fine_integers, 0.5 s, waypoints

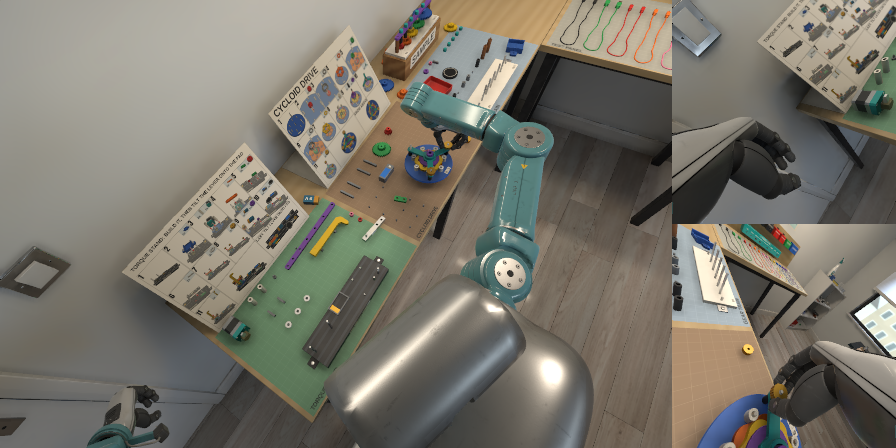R 348 -660 89, 0 0 -100, -84 -54 0, 15, tips 14 32 123, 24 62 124, 5 62 125. L 571 318 143, -1 0 -100, -95 30 1, 16, tips 15 -31 125, 24 -63 126, 7 -63 126. Base. Camera 156 47 916, 36 -33 -87, -83 -55 -13
34815,-66032,8891,27576,-14991,25,1529,1394,3164,12338,2370,6220,12401,520,6166,12483,57102,31836,14277,18567,-25288,-90,1640,1497,-3120,12482,2437,-6271,12595,655,-6250,12553,0,0,0

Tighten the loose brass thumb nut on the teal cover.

34735,-66168,8982,26679,-16581,44,44,1973,6027,11071,2185,5166,12022,517,4750,11808,57103,31842,14361,18572,-25293,-86,1637,1511,-3058,12481,2436,-6277,12594,654,-6258,12556,1,0,-2
